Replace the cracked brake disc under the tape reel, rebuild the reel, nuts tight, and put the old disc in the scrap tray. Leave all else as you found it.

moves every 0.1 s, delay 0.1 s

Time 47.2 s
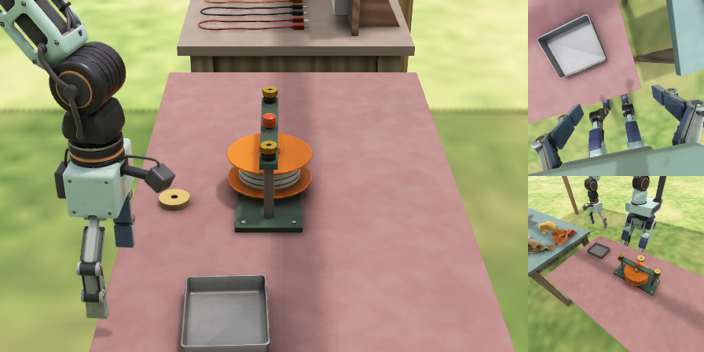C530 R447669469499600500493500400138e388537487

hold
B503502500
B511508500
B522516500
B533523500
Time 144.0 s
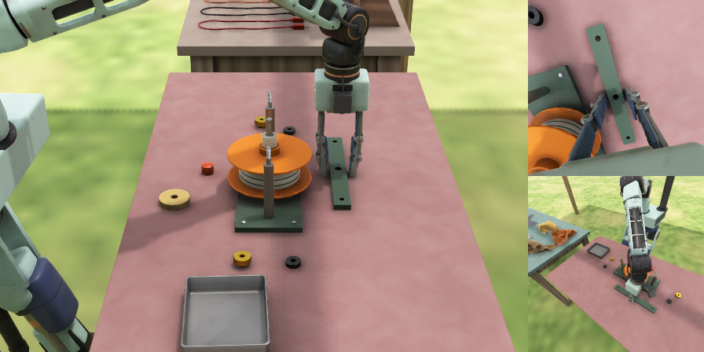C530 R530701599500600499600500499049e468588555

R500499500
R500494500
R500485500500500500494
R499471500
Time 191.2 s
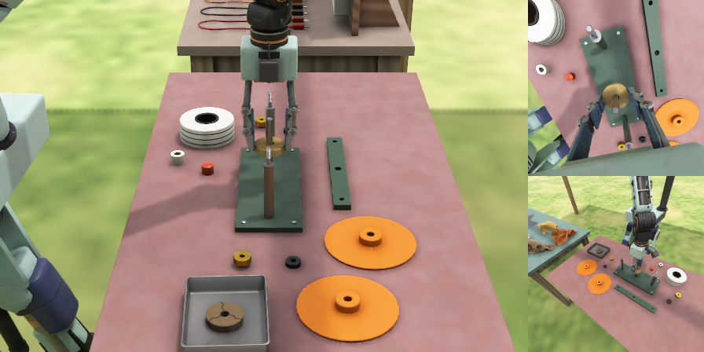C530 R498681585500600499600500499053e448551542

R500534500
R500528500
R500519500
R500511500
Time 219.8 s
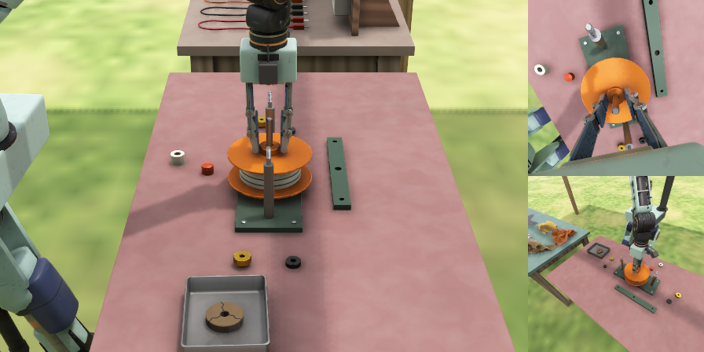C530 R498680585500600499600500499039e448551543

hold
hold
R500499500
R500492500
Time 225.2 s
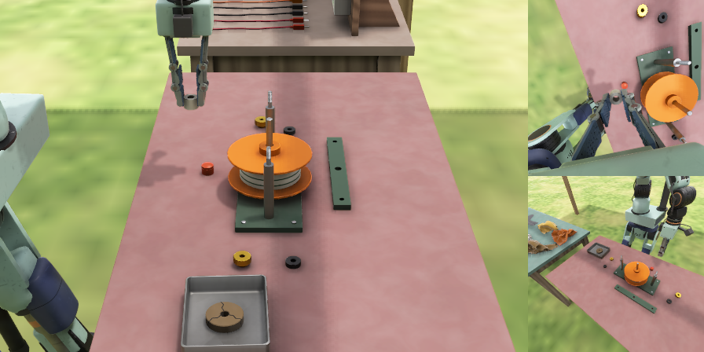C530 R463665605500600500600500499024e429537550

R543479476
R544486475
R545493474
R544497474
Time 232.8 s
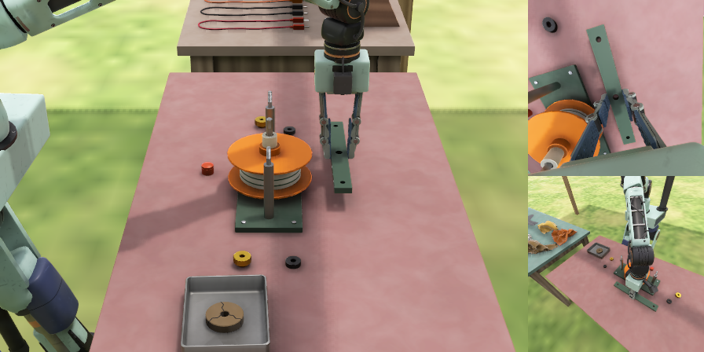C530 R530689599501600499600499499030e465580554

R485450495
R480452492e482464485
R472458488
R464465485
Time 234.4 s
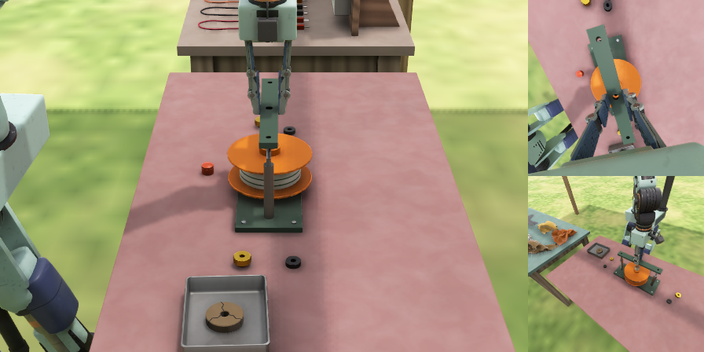C530 R498661585500600499600500499030e441543538

R500510500
R500514500
R500517500
R500515500
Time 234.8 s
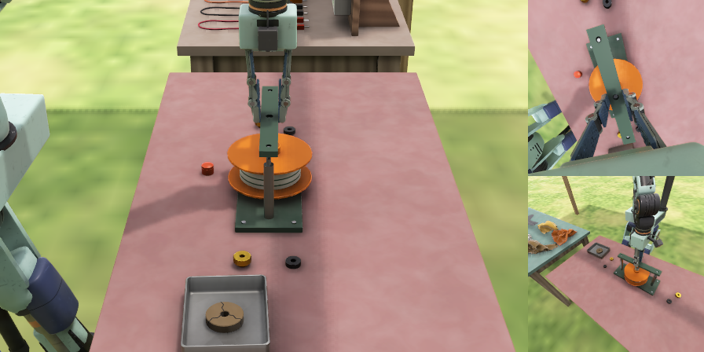C530 R498666585500600499600500499030e443545539

R500511500
R500505500
R500501500
hold
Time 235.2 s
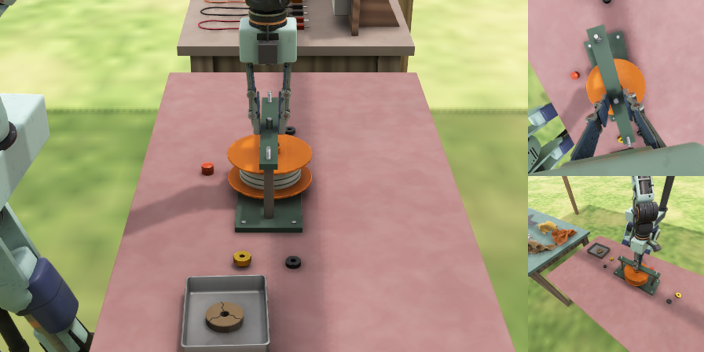C530 R498671585500600499600500499030e445547540

hold
R500500500500500500518
R500499500500500500523
hold
hold
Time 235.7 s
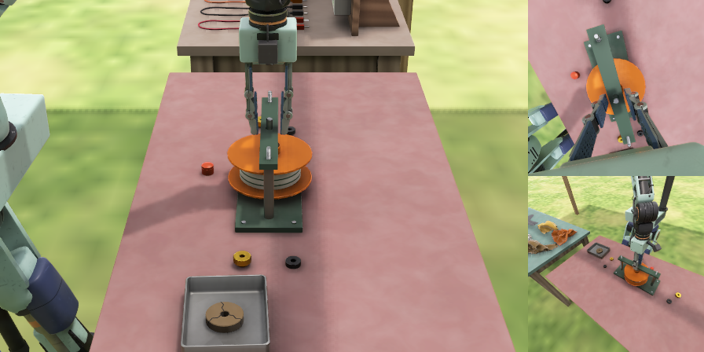C530 R497671585500600499600500499045e445547540

hold
R500499500
R500494500
R500486499
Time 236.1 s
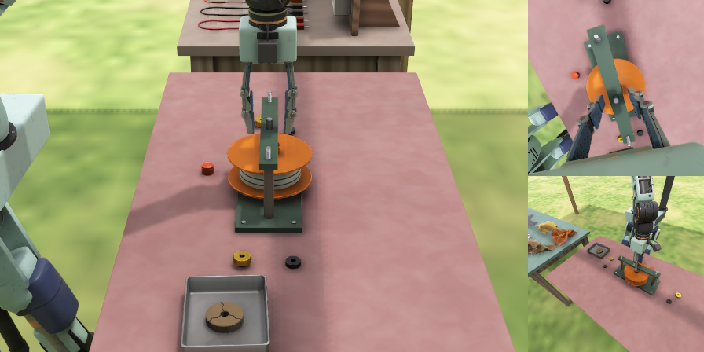C530 R497670585500600499600500499053e445547540

R501478494
R502474486500500500493
R504479472500498500500
R506487457500495501500
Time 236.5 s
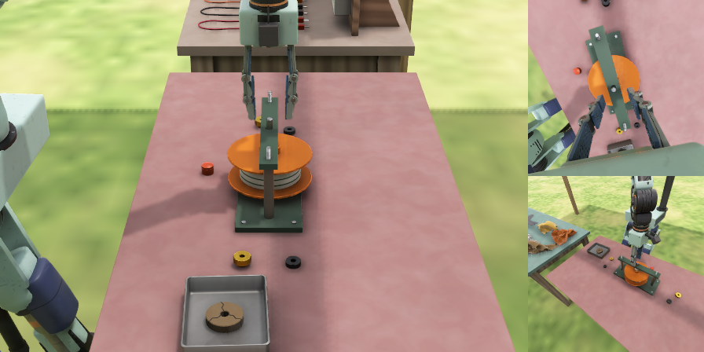C530 R498661581501600499600499500047e441543537

R507496450500492501500
R507501448500491500500
R507505449499490500500
R507509450499490500500
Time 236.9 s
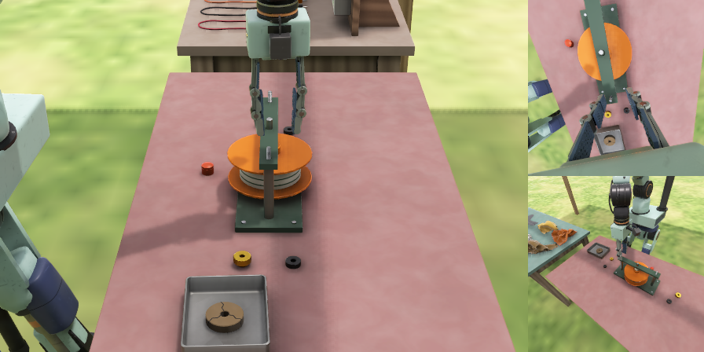C530 R502659559500600500599500511046e437540527

R507516450499490500500
R506523454500490500500
R506530460500490500500
R505536464499490500500
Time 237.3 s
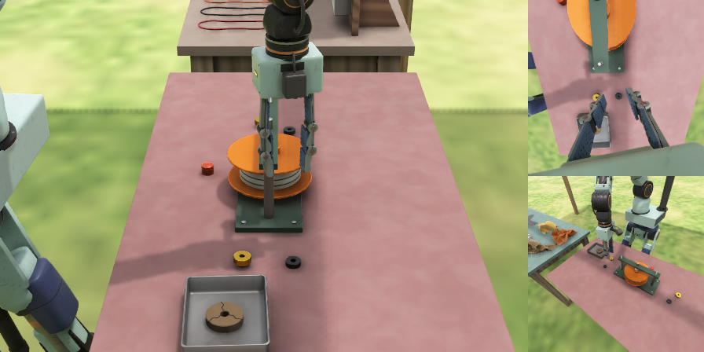C530 R505667539500600500596500527046e439542517

R504543472499490499500
R503545481499490499500
R502542489499492500500
R501535495500495500500
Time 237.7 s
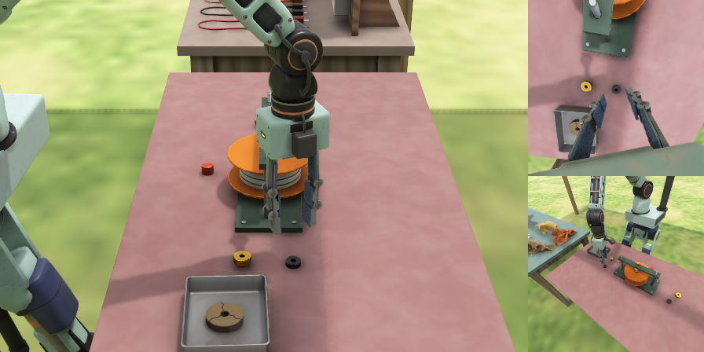C530 R507686528500600499591500541046e447552509

R500524498500497499500
R500515499
R500506500
R500502500
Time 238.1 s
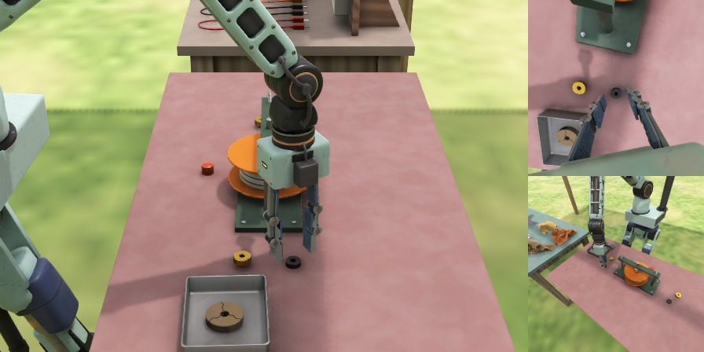C530 R507696527500600500589500545046e452558508

R500500500
hold
R500501500
R500505500
R501509500
R501510500
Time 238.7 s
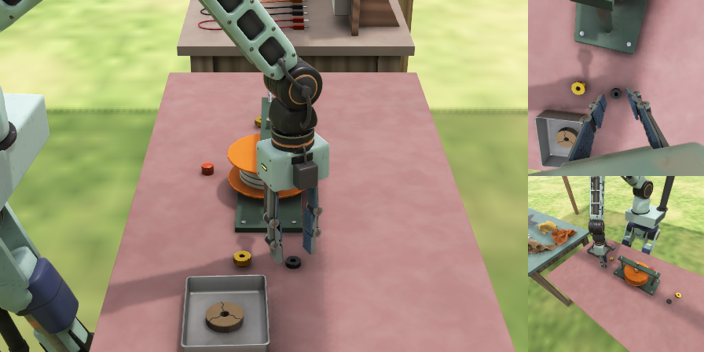C530 R507697527501600499589500545046e453559508

R501508499
R500504500
hold
R499500500
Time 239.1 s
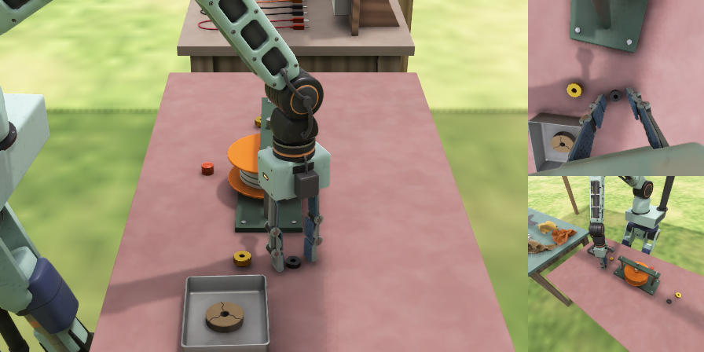C530 R507700527501600499589500545046e455561509

R499500500500500500460
R500500500500500500460
R500500500500500500460
R500500500500500500461
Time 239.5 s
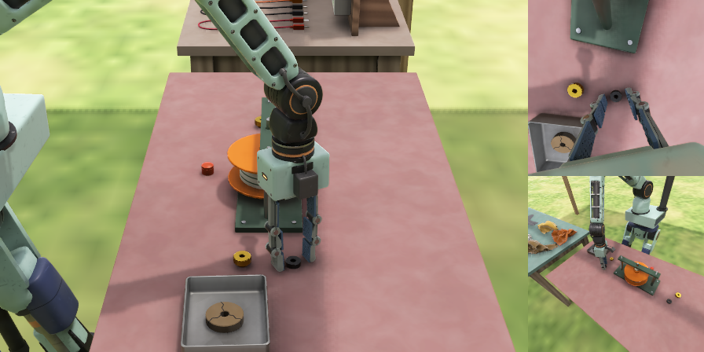C530 R507700527501600499589500545039e455561509

hold
hold
hold
hold
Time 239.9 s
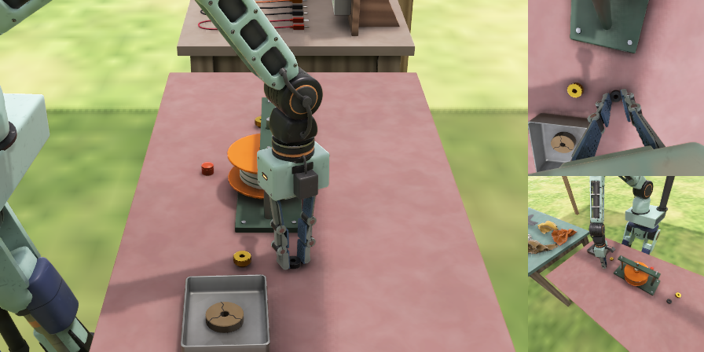C530 R507700527501600499589500545023e455561509

hold
hold
R500494500500498500500
R500485500500495500500
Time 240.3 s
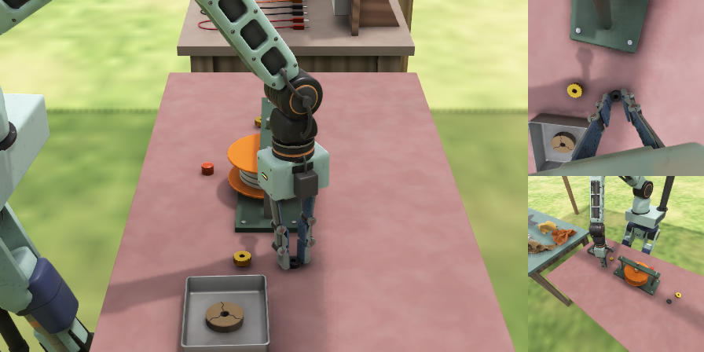C530 R507700527501600499589500545023e455561509

R500472500500492500500
R500461502500491500500
R498453504500490501500
R497450508500490501500
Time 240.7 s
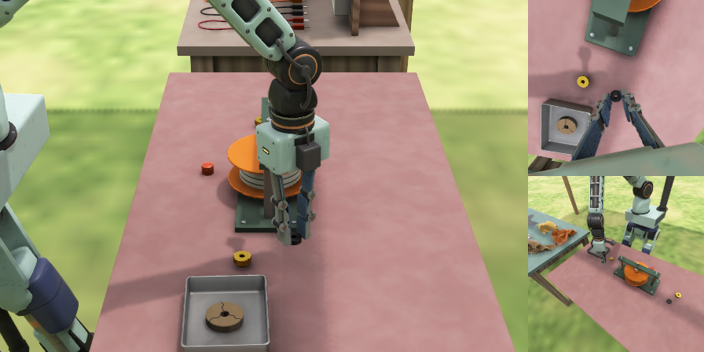C530 R507686528501600499583499555023e449555507

R496451513500490501500
R495454517500490501500
R493459526500490500500
R490466534500490500500
